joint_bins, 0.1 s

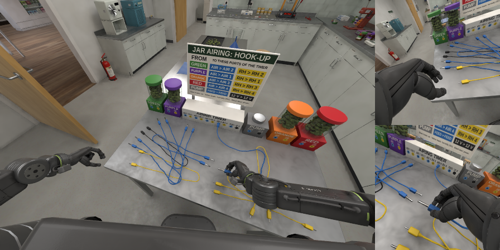R joints 43 68 -96 139 -5 -62 119, 344 -167 80, 9 37 -93, 97 -25 0, 8, tips 13 30 104, 20 51 105, 4 51 105, -8 34 48, -18 34 43. L joints 102 118 -128 123 83 -29 14, 331 399 141, 4 -37 -93, -100 -9 0, 21, tips 13 -22 105, 20 -56 106, 5 -56 105, -8 -34 56, -18 -33 50. Torso joints 839. Base. Head 4 50. Camera 128 6 654, 64 4 -77, 7 -100 0

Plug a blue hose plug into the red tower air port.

128 140 133 125 136 129 138 0 129 130 126 128 127 128 128 127 128 128 128 128 128 128 128 128 128 128 128 128 128 128 67 128 128 128 128 128 128 128 128 128 128 128 128 128 128 128 128 128 128 128 128 128
